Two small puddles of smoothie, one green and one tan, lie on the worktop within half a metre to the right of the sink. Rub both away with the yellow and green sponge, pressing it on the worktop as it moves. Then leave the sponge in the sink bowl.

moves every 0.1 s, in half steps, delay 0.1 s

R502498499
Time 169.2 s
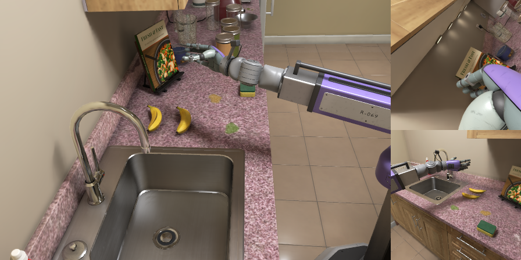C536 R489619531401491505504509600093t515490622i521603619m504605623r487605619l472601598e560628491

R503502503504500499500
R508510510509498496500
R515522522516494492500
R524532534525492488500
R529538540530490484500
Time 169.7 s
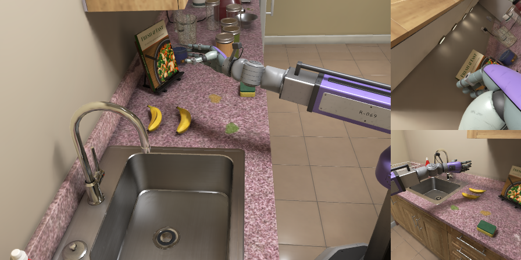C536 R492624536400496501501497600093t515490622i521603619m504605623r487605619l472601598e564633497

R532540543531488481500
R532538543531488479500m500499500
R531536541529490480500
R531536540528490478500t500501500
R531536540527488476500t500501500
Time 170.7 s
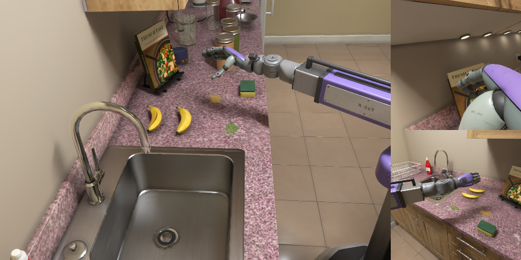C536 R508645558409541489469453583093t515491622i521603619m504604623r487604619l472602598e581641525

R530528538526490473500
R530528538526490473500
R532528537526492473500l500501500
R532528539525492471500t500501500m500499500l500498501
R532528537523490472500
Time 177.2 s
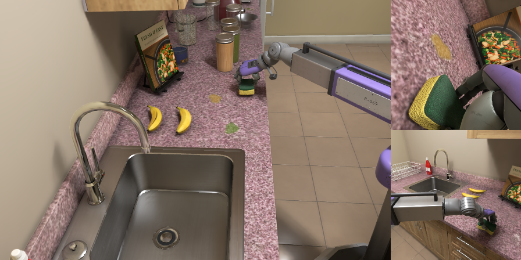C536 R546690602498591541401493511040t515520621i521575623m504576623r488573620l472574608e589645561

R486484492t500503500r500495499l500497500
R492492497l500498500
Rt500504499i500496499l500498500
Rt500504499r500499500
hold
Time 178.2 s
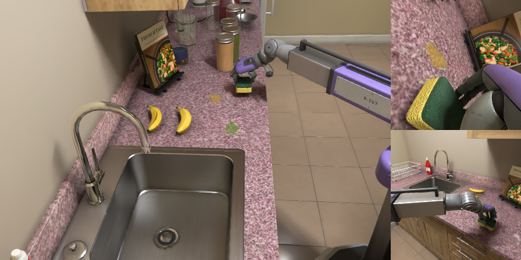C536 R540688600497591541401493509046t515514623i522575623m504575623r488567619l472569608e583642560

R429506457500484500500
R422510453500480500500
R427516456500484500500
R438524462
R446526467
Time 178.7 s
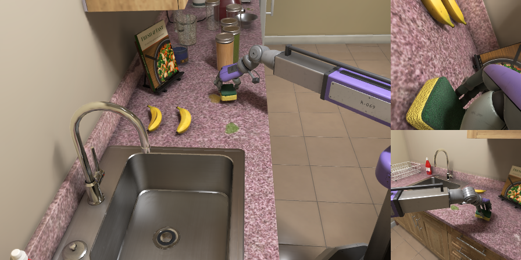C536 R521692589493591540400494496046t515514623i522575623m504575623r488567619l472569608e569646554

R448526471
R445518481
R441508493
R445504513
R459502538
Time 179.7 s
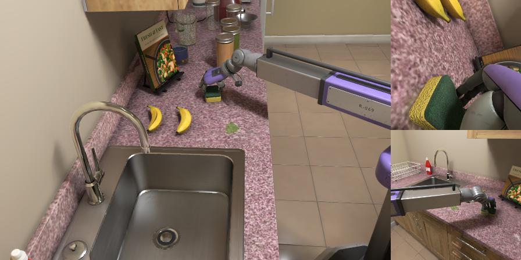C536 R511695596492591540400493496046t514514623i522576623m504575623r488568619l472569608e559649562

R546502465
R522502451500500500500
R491502445
R464502458
R446502478
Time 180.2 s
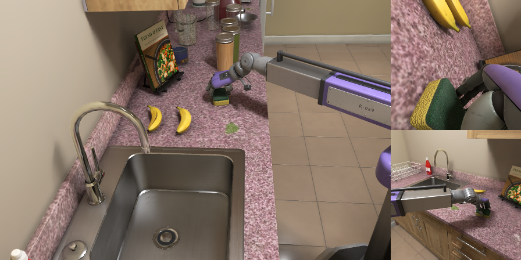C536 R513695586492591540400493496047t513513623i521574623m504575623r488568619l472569608e562649552

R446500506
R457500532
R480502549
R509502555
R536502542
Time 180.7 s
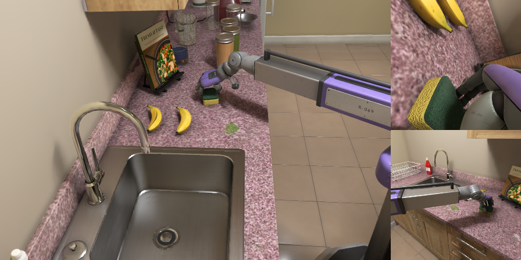C536 R505695593492591540400493496046t515513623i522575623m504575623r488567619l472569608e554649560

R556502521
R559502498
R551502478
R536492460500496500500
R525476449499490498500
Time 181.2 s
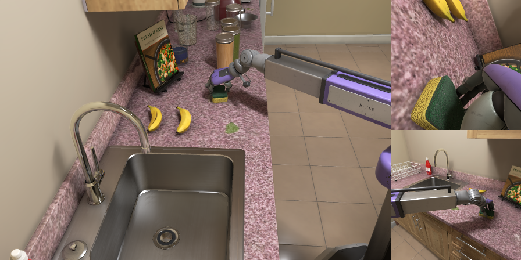C536 R516695592491591540400492495046t514514623i521576623m504575623r488568619l472569608e565649558

R516468436499484498500
R508468422500480500500
R504476406500478500500
R500488395500476500500
R497496387498474501500
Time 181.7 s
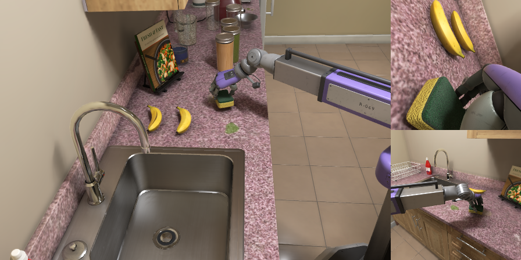C536 R518689570484591538403493477046t514514623i522576623m504575623r488568619l472569608e570643542

R494498386498472501500
R496502392497474499500
R496506401499476498500
R495516412500482500500
R496524429
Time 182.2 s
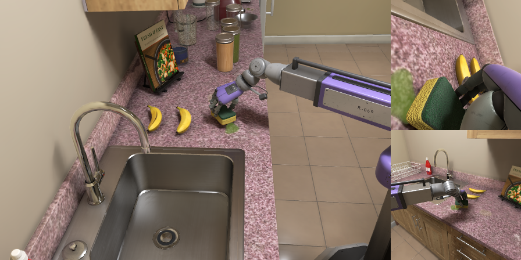C536 R516690543477591534410493456046t514514623i522576623m504575623r488568619l472569608e571645525

R499526438
R501524442
R516516453
R534508467
R549504489
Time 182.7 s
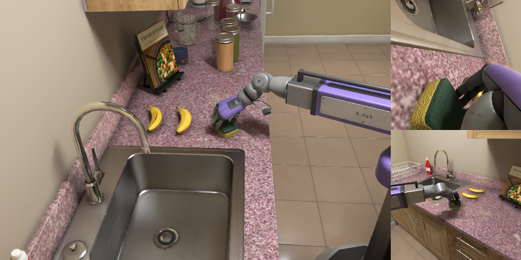C536 R519695530476591534411493456046t512514623i521575623m504575623r488568619l472569608e575649513

R557502510
R551502532
R537502546
R509502546499500498500
R478502537
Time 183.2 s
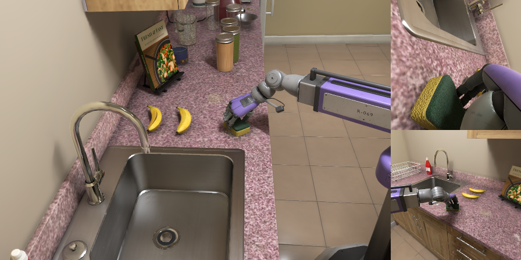C536 R529695536476591533411492456046t514515623i522576623m504575623r488568619l472569608e583649518

R453502518
R442502495
R449500473
R460500458
R487502456
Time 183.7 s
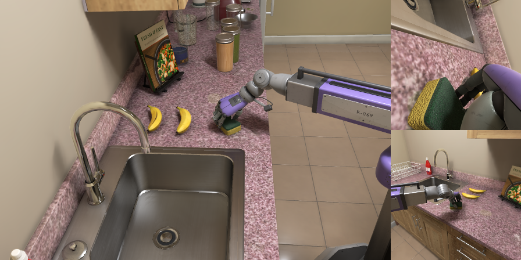C536 R518695535477591533411493456046t514513623i521574623m504575623r488567619l472569608e574649519

R518502465
R543500483
R556500506
R553502526
R543502543
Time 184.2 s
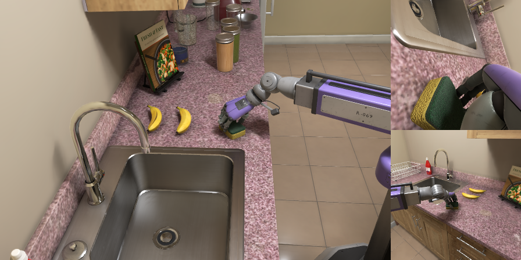C536 R527695531476591533411493456046t514514623i521576623m504575623r488568619l472569608e582649514

R516502545
R484502541
R459502522
R446502500
R447498484
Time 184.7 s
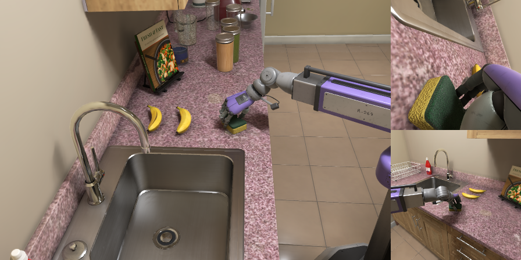C536 R523695538477591533411493456046t514513623i522574623m504575623r488567619l472569608e577649520

R458496476
R465486466
R468470457
R474466461
R482472471
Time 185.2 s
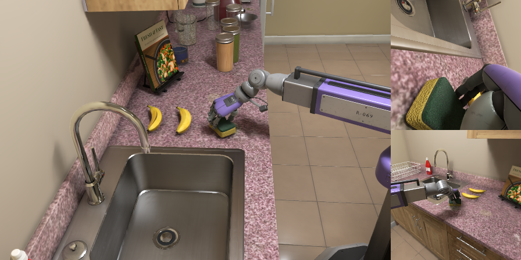C536 R514691530477591533411493456046t514513623i522575623m504575623r488567619l472569608e570646515

R492484484
R498494494
hold
hold
hold
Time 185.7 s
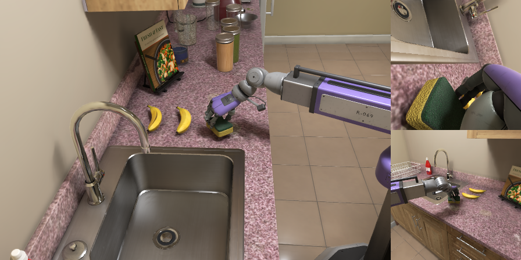C536 R512689527477591533411493456046t514513623i522575623m504575623r488567619l472569608e568643512

hold
hold
hold
R502500499
hold
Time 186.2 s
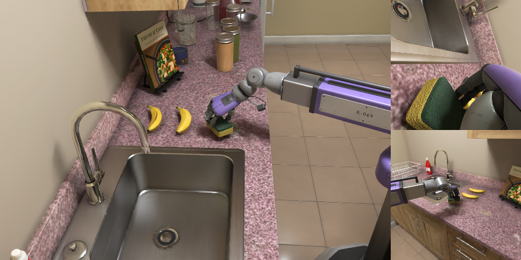C536 R512689527476591533411493456046t514513623i522575623m504575623r488567619l472569608e568644512

hold
R499498498
R494494491500498500500
R488490479500494500500
R475484458502488499500
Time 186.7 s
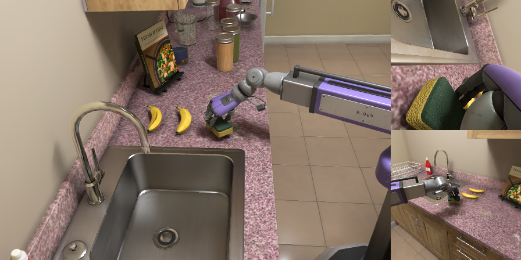C536 R511688525476591533411493454046t514513623i522575623m504575623r488567619l472569608e567643511

R464480441502482499500
R453478424502478499500
R444482412501476497500
R439486406501474497500
R439492406499472498500
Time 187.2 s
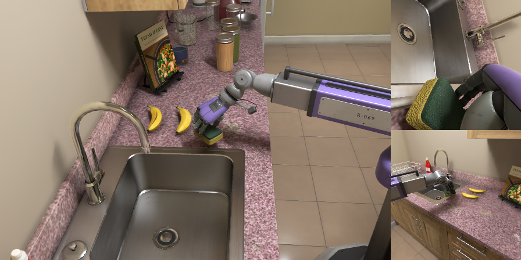C536 R497684505472591529422496437046t514513623i522575623m504575623r488567619l472569608e554638500

R442496407500472500500
R442498407500472500500
R441506405502472499500
R443516410502474499500
R448536417500478500500
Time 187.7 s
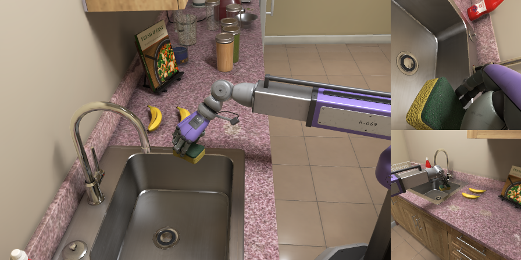C536 R481685480466591523440498420046t514513623i522575623m504575623r488567619l472569608e536639486

R455554429499484498500
R466574447499490498500
R477586464
R487592477
R492596486
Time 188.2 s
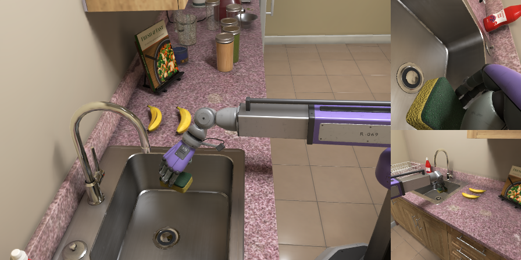C536 R473705467466592520447499415046t514513623i522575623m504575623r488567619l472569608e526656477

R496598491
R497594493
R497582493
R498568494
R500550496
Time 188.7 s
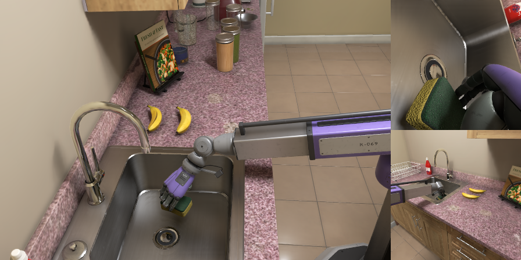C536 R471729465466592520447498415046t514513623i522575623m504575623r488567619l472569608e524676475

R501536497
R502526499
R502520499
R500510500
R500502500
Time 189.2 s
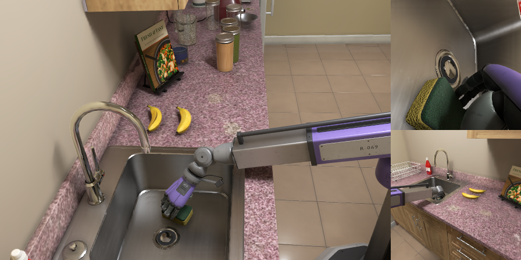C536 R471736464466592520447498415046t514513623i522575623m504575623r488567619l472569608e524683475

hold
hold
Rt501504499i499499500m499500500r500502501l500502500
Rt501497500i500508500m500509500r499513502l499512499
Rt500489500i500517499m500518500r500521501l499520497
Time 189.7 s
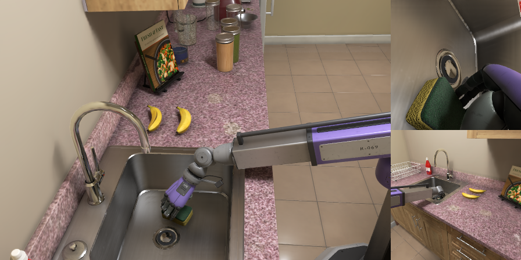C536 R471736465466592520447498415051t515512623i521578623m504578623r488571620l472573608e524683475

Rt500487499i500517498m500518499r500525499l499522494
Rt500489499i500513498m500513499r500519498l501515495
Rt500495499i500505499m500506500r500510499
Rt500499500m500501500r500503500
hold
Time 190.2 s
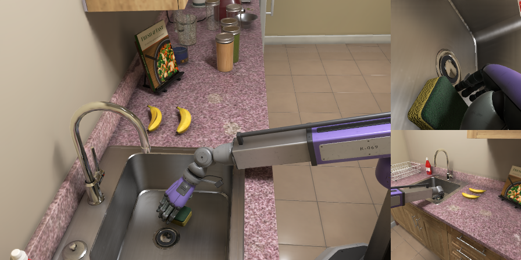C536 R471737465466592520447498415082t515499622i521596621m504597623r487597619l472595602e524683475

R502492499
R502484499t500499500
R502470499i500501500m500501500l500501500
R503454501t500498500i500502500m500502500r500501500l500501499
R506436500t500499500i500501500m500501500
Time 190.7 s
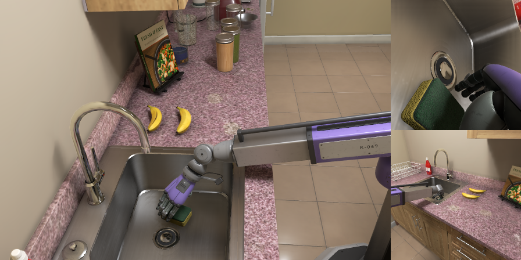C536 R471731465466592520447498415083t515498622i521597621m504597623r487597620l472596601e524678475

R510420498t500497500i500502499m500503500r500503500l500502499
R514410499t500496500i500503499m500504500r500504500l499503499
R516404498t500496500i500504499m500504500r500504500l499503498
R521398498i500502499r500502500l500502499
R529398497t500497500i500503499m500503500r500503500l500502499
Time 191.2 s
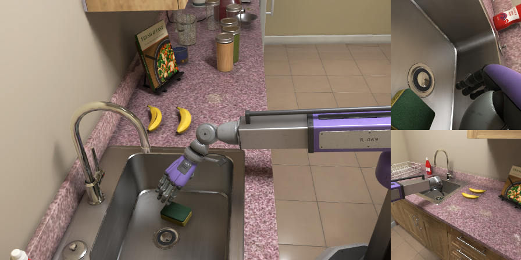C536 R475707464465592520447498415092t515494622i521601620m504601623r487602620l472599600e529657475

R537404496
R545406493
R547418494
R545434495
R537452496
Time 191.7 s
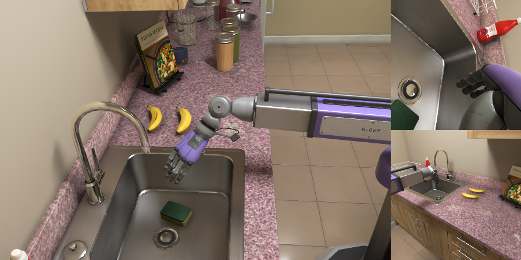C536 R486684463465592520447498415093t515491622i521603619m504604623r487605620l472600599e540638473

R525468497
R514482499500500500500
hold
hold
hold
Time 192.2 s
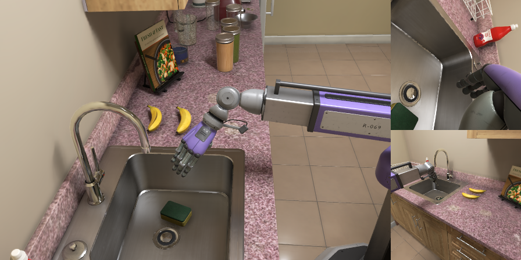C536 R490679463465592520447498415093t515491622i521603619m504604623r487605620l472600599e543634473

hold
hold
hold
hold
hold
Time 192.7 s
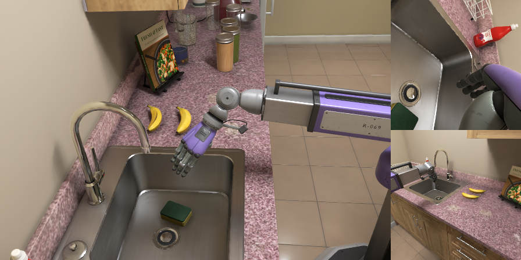C536 R490679463465592520447498415093t515491622i521603619m504604623r487605620l472600599e543634473

hold
hold
hold
hold
hold
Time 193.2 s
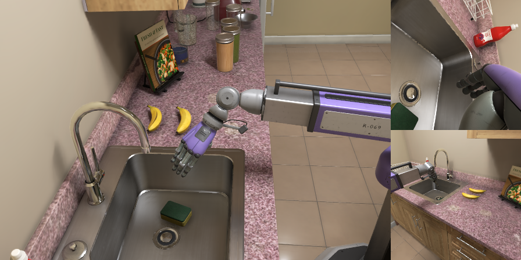C536 R490679463465592520447498415093t515491622i521603619m504604623r487605620l472600599e543634473

hold
hold
